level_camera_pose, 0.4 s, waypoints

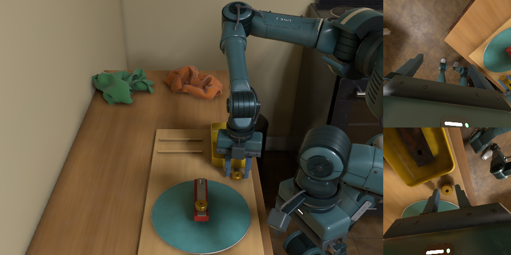R 116 716 834, 0 100 0, 99 0 -16, 38. L 181 559 448, 0 100 0, -44 0 90, 110. Base. Camera 752, 0 57 82, 100 1 0
R529679458500600500599500484038 L545640362500600500456500590110 B500500500

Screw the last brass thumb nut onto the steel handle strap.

R529682459500600500599500483038
